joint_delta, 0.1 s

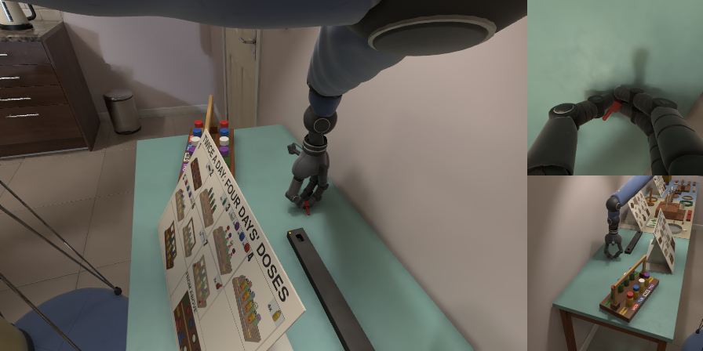R joints 91 43 -118 92 -63 -1 141, 792 -341 21, 1 -1 -100, 100 -4 1, 3, tips 0 -13 174, 15 8 174, -15 17 177. Torso joints 757. Camera 337 -680 543, 51 59 -62, 79 -62 6

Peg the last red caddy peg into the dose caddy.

R501500501501498501500497t500507497i500499500m500489497
